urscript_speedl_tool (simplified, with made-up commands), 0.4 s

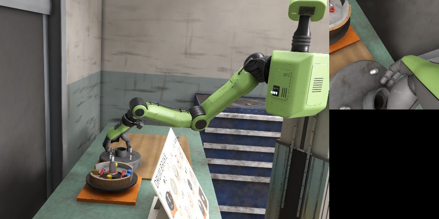R -171 487 1282, 10 94 33, -98 16 -14, 63, tips 15 5 125, 24 83 125, 7 83 126, -10 40 66. Base. Camera 1380, 1 22 97, 100 -6 0

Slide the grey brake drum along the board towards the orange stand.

speedl(in_tool([0.000, 0.000, 0.000, 0.00, 0.00, 0.00]), a=5)
rq_move(108)
set_thumb([0.000, 0.000, 0.000])
set_index([0.000, -0.016, 0.000])
set_middle([-0.001, -0.018, 0.000])
set_ring([0.000, 0.000, 0.000])
set_base([0.000, 0.000, 0.000])
